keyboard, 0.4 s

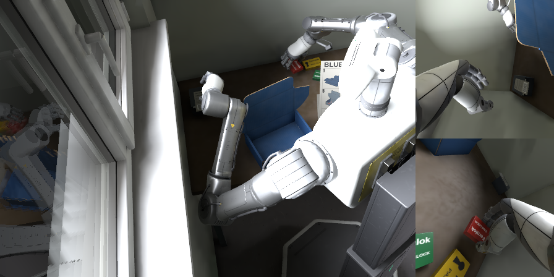R 173 1511 1393, -12 97 23, -91 -2 -42, 47, tips 13 17 134, 25 80 136, 7 80 135, -11 75 132. L -194 1203 1015, -55 73 41, -43 17 -89, 40, tips 14 -23 134, 25 -79 135, 6 -79 136, -11 -79 131. Base. Camera 2373, -13 82 55, 99 15 0

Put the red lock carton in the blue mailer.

R> a1 r72 s53 k6 e2 l2 x15
